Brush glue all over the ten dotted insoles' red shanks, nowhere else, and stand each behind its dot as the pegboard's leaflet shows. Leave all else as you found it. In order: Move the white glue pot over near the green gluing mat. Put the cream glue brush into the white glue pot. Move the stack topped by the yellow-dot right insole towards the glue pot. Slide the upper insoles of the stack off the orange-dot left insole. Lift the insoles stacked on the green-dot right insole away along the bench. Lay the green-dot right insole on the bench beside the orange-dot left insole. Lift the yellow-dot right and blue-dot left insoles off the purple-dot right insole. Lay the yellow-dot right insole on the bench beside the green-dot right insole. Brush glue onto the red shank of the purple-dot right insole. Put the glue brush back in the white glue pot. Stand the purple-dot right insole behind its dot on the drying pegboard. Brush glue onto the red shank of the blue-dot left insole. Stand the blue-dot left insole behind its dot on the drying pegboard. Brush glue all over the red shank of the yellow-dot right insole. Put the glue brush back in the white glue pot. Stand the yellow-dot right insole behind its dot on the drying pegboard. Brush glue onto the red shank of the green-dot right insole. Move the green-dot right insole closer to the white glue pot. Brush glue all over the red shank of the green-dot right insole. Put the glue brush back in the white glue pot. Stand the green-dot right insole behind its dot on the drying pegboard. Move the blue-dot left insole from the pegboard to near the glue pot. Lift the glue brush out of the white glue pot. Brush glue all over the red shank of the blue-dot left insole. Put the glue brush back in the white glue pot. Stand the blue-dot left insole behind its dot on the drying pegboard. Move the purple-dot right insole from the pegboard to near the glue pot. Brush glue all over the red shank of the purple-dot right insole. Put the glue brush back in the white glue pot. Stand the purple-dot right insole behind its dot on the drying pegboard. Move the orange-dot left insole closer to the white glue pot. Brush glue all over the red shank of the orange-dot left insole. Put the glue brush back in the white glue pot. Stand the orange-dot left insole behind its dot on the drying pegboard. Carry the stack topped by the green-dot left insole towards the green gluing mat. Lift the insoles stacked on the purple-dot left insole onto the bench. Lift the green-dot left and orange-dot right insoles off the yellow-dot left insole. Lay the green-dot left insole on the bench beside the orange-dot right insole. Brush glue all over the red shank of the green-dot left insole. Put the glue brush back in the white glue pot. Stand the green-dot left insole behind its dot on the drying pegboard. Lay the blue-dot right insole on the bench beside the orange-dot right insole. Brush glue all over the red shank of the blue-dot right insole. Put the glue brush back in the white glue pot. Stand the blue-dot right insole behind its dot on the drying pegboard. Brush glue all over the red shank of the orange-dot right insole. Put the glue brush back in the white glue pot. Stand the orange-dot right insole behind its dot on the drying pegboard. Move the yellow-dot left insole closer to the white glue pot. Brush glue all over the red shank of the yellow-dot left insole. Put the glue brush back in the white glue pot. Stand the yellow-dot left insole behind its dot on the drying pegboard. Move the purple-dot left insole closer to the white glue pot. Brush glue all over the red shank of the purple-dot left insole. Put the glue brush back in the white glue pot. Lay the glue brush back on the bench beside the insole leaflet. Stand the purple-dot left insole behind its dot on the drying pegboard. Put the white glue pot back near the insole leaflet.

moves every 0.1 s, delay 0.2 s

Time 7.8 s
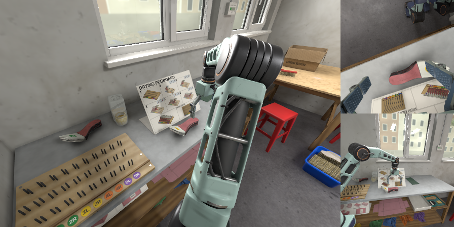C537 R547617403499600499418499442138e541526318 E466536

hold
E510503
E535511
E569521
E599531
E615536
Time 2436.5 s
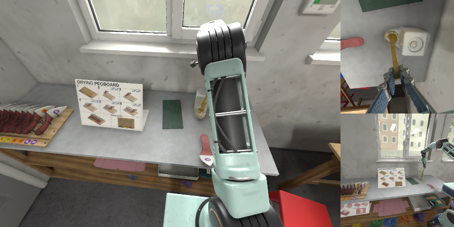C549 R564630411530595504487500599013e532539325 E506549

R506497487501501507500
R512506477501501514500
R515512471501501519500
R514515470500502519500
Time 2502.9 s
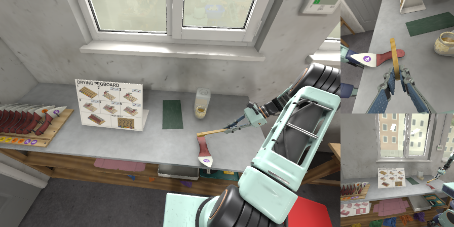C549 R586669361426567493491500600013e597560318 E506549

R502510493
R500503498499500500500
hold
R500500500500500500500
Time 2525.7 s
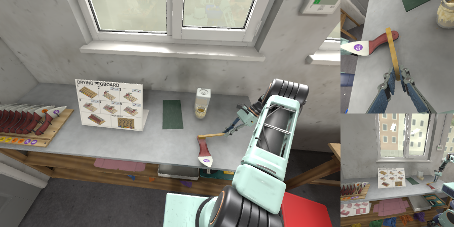C549 R590684368441577477491522597013e590576329 E506549

R500504514
R499501506501500500500
R496493488
R494488471502501500500
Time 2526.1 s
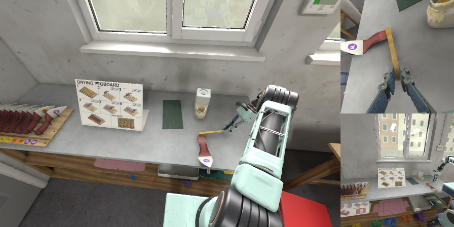C549 R592686374441578476491523597013e590584331 E506549

R494490462504501500500
R495495467503500501500
R497500486500499500500
R499504505497499499500
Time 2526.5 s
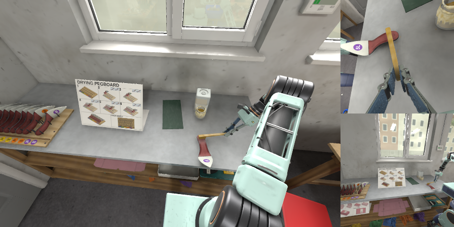C549 R590683367441578480492520598013e590569327 E506549

R500506516496499499500
R502504519
R507503519499500500500
R509504518499500499500
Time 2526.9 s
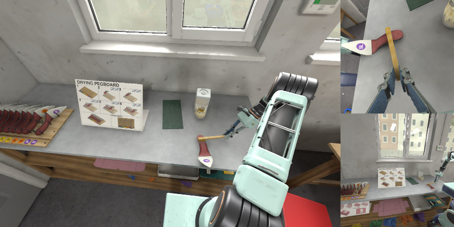C549 R589684364442578478491521597013e589570327 E506549

R506504516
R502503514
R500503514
R499500506502500500500
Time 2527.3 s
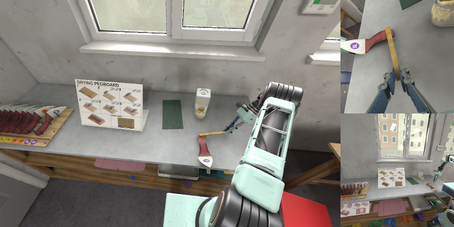C549 R592685372443579476491523597013e589579330 E506549

R496493486503500500500
R495487474
R497491482
hold
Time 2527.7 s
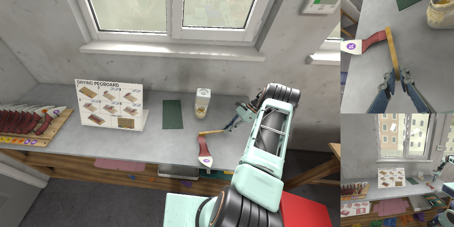C549 R591686374443579478491521597013e589578329 E506549

hold
hold
hold
hold
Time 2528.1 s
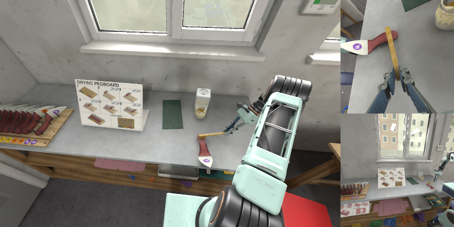C549 R590683368443579478491520598013e589572328 E506549

hold
R498499486502500500500
R495499474503500500500
R496500482501500500500
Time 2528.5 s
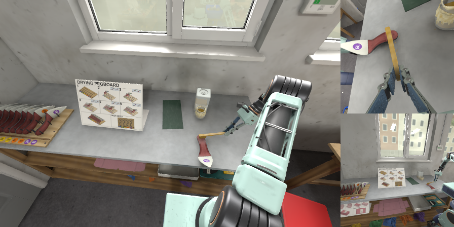C549 R590683368443579479491520598013e589572328 E506549

R498502499497500500500
R499505511496499500500
R500505517497499499500
R505504519
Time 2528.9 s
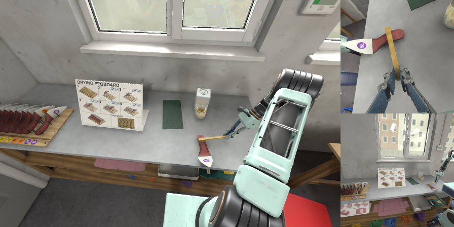C549 R589683362443580480492519598013e589566326 E506549

R510504519499501499500
R508503517
R503503515500500499500
R500503514501500499500
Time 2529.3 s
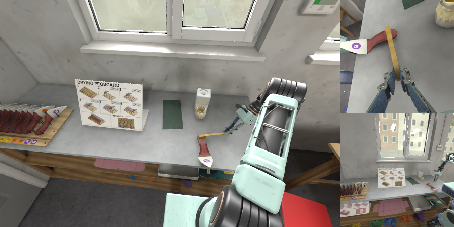C549 R591685370444579476491523597013e589576330 E506549

R499502510
R497496494501500500500
R494489475501500500500
R494488463504500500500
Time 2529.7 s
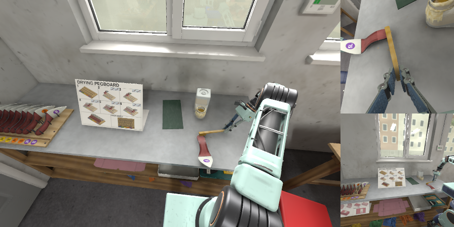C549 R592686375445580477491522597013e588581331 E506549

R495493462504500501500
R497499480501500500500
R499504501498499500500
R499506514496499499500
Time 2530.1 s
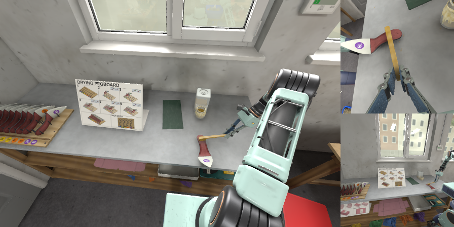C549 R589682362445581481492517598013e589564326 E506549

R500505519497500499500
R505503519498500499500
R510504518
R508504517
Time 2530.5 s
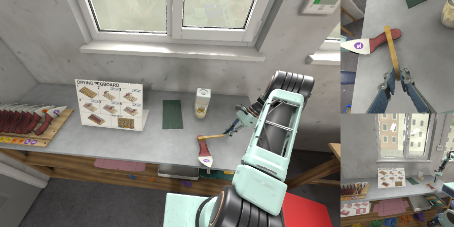C549 R589684364445581478491521597013e587569328 E506549

R503503515500500499500
R500503514501500499500
R499502510
R497496493
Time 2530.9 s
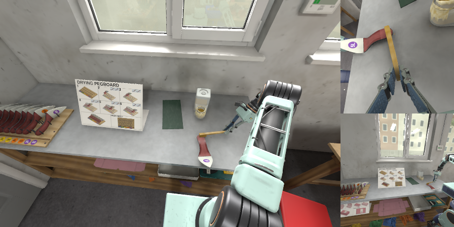C549 R592685373446581476491523597013e588578331 E506549

R495489475501500500500
R494489464503500500500
R495494463504500500500
R496499480
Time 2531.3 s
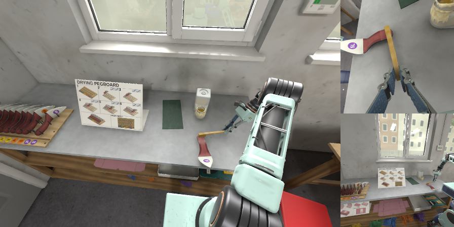C549 R590684370446581477491521597013e587572330 E506549

R498503500498500500500
R500505514496499500500
R501505519497499499500
R505504520498500499500
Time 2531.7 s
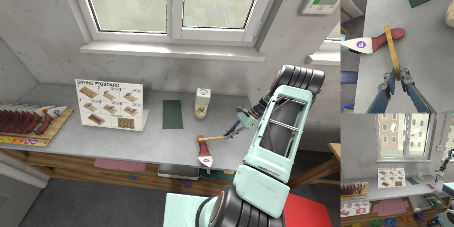C549 R589682362447582480492518598013e587563327 E506549

R509504518499500499500
R508504516
R503503515
R500503514
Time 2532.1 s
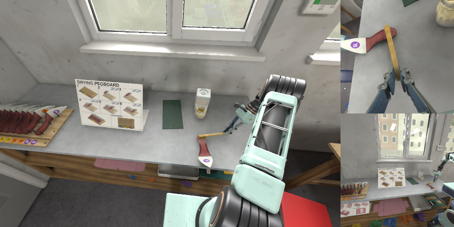C549 R591684370448582476491523597013e587573330 E506549

R499502510501500499500
R497495494
R494489475
R494489463503500500500
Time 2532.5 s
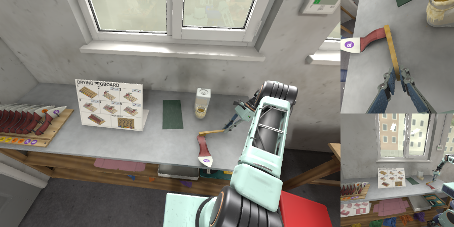C549 R591686375448582476491522597013e587579331 E506549

R495493462504500501500
R497499480
R498503501498500500500
R499505514496499499500
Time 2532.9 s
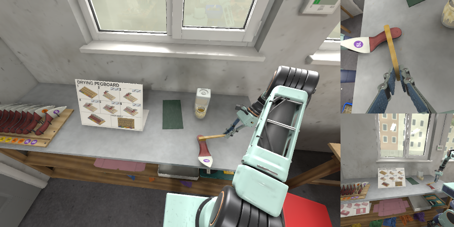C549 R589682364449583480491518598013e587562326 E506549

R501505519497499499500
R506504519498500499500
R510504518
R507504516500500499500
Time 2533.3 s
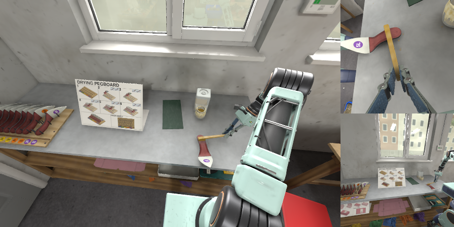C549 R589683366449583477491521597013e586567329 E506549

R502503515
R499503514
R499502511
R497496494501501500500
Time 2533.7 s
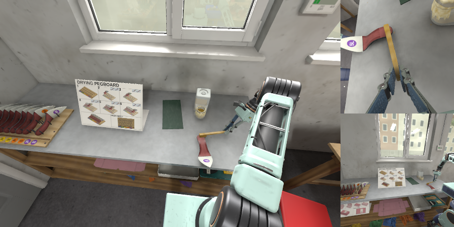C549 R592685373450583476491523597013e586575331 E506549

R495489475
R494489463504500500500
R494493462504499500500
R497499479
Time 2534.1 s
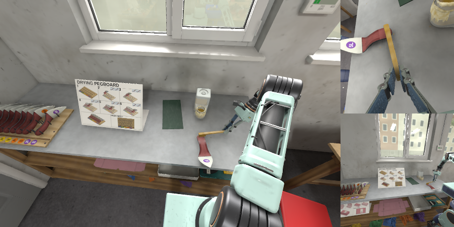C549 R590683371450584478492521597013e585570330 E506549

R499503501497500500500
R500506514495499500500
R501505519497499499500
R505504519499500499500
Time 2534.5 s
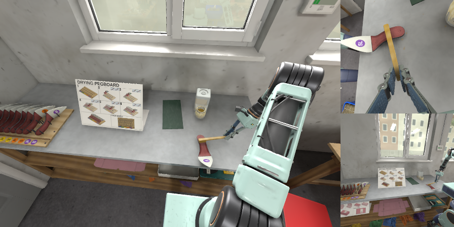C549 R589682362450584480492519598013e585561327 E506549

R509503518499501499500
R508504517
R503503515
R500503514501500499500
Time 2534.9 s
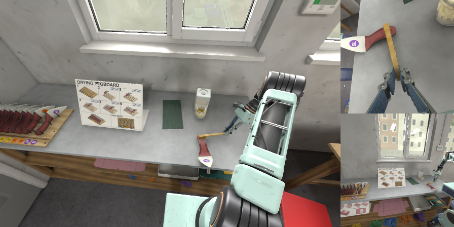C549 R590684369451584476491522597013e585570330 E506549

R499502510502500499500
R497495494502500500500
R495489478503500500500
R496490481502500500500
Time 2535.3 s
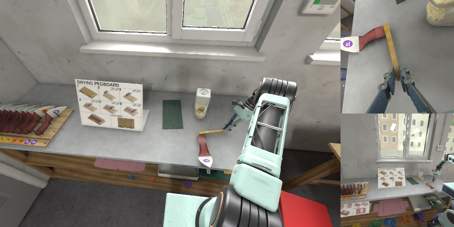C549 R591685375452584476492522597013e585576332 E506549

R498496492
hold
hold
hold
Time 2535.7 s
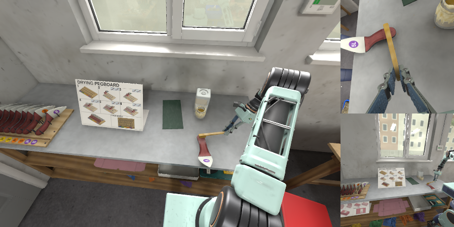C549 R590682369452585479492519598013e584565329 E506549

hold
hold
hold
R498500488501500501500
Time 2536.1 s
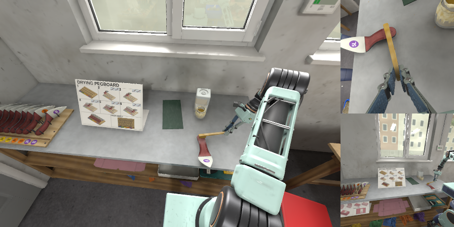C549 R590682369452585478491520598013e584566329 E506549

R496501478
R497502485
R499503499499500500500
R499505511497499500500
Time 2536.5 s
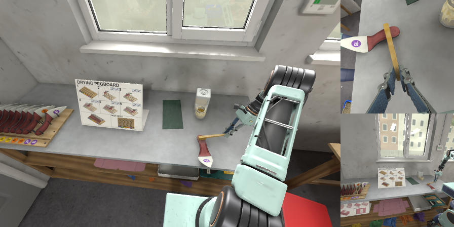C549 R589683364451585480491519598013e585562327 E506549

R500505517497500499500
R500504520498500499500
R500504519498500499500
R500505520500500499500
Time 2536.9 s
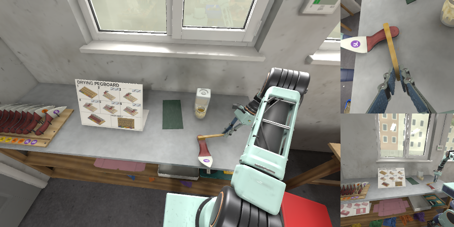C549 R589684367452584477491522597013e584567330 E506549

R500504517502500499500
R499497500503500500500
R499490482503500500500
R500489468503501500500
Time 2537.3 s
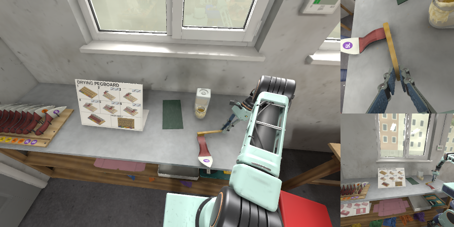C549 R589686375453585476491523597013e583575333 E506549

R501493464
R501499479
R500503500498499500500
R499506514497499499500
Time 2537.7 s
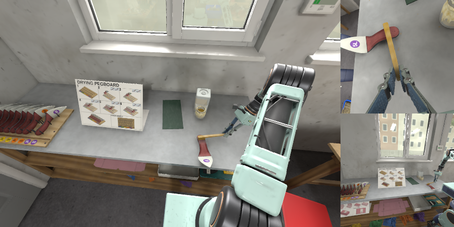C549 R589682364453586480492518598013e584561327 E506549

R500505519497499499500
R500504520498500499500
R500504519499500499500
R500505519500500499500
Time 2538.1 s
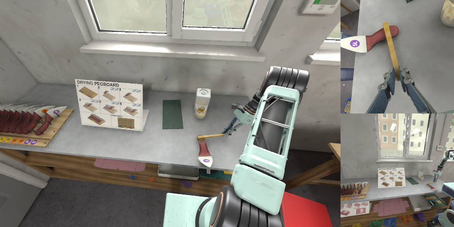C549 R589684367454585476491522597013e583566330 E506549

R500504517502500499500
R500497501503500500500
R500490481503500500500
R501489467503501500500
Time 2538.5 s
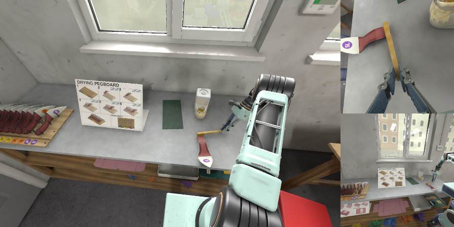C549 R588686375455586476491523597013e582573333 E506549

R500493464
R500499480
R500503500498499500500
R499506514497499499500
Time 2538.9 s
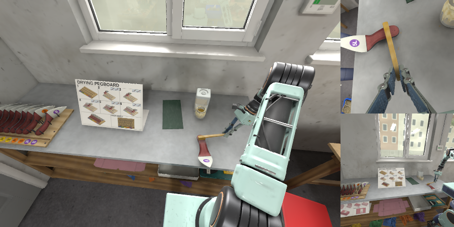C549 R589683366455587480492518598013e583560327 E506549

R499505519497500499500
R500504519498500499500
R500504519499500499500
R501505520500500499500
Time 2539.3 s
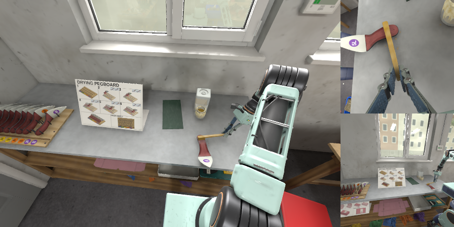C549 R589684367455586477491522597013e582565330 E506549

R501504516502500499500
R500497500503500500500
R499489482503500500500
R500489468
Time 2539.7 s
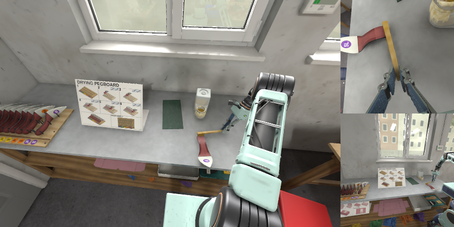C549 R589686375457587476491522597013e581572333 E506549

R501494464501500500500
R501499479
R500503500
R499505514497499499500
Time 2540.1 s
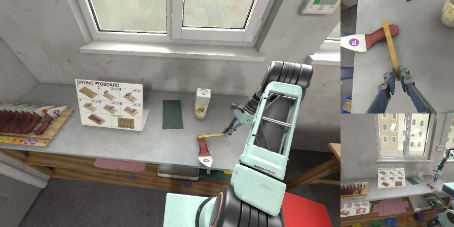C549 R589682364457588480492519598013e582559328 E506549

R499505519497499499500
R500504520497500499500
R500504519
R500505519500500499500
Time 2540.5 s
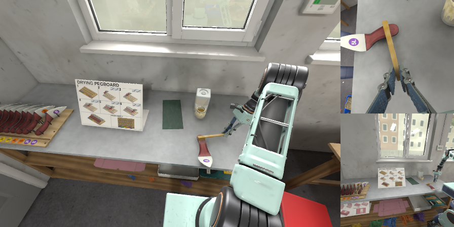C549 R589684367458588477491522597013e581563330 E506549

R500504517502500499500
R500497500503500500500
R500490481503500500500
R500489467503500500500
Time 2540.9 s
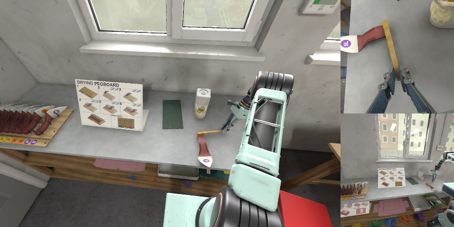C549 R589686376459588476491523597013e580571333 E506549

R500493464
R500499480
R500504501498500500500
R500506513497500499500
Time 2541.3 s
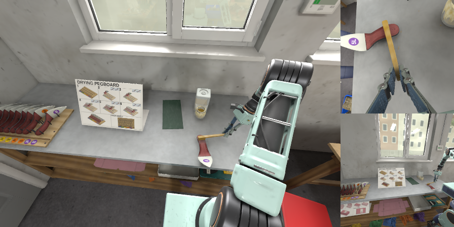C549 R589682364459589480491518598013e581558328 E506549

R500505518497500499500
R500504519498500499500
R500504520499500499500
R500504521
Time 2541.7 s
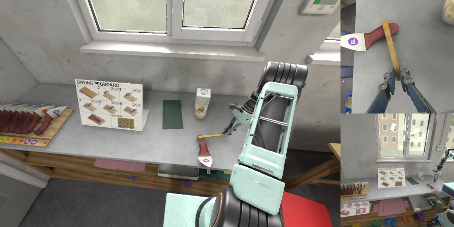C549 R589684367459588476491522597013e580563330 E506549

R500503517502500499500
R500495494503500500500
R501486470505500500500
R502486457512500501500
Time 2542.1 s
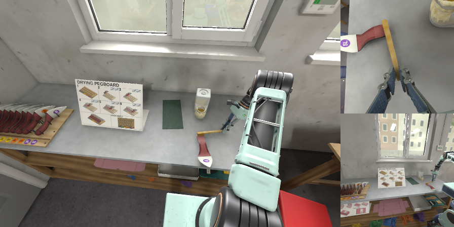C549 R588686375461589476491523597013e579570333 E506549

R501492456520500502500
R501499456525500503500
R502503457527499503500e539472445
R501504469520499502500e530486459
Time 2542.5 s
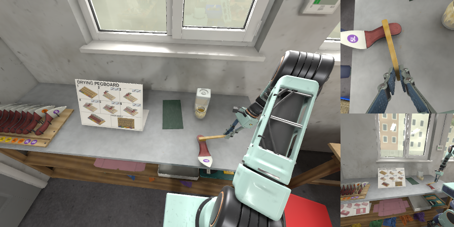C549 R589681360460591493492504600013e584548320 E506549

R500501487e513496483
hold
R499501501499500500500
R500501500
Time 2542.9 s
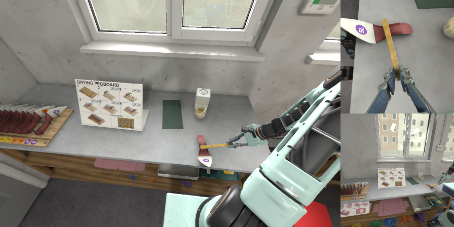C549 R590682347457588519492475597013e596540304 E506549

hold
hold
R500505484499500500500
R498510471497500500500
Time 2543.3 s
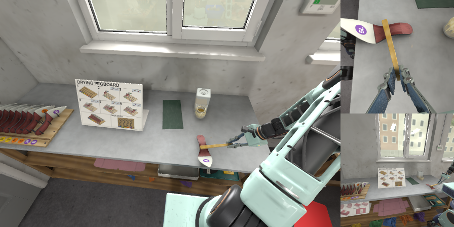C549 R590682347457589518492476597013e596540304 E506549

R489508478
R482504492
R488503499
R499502500
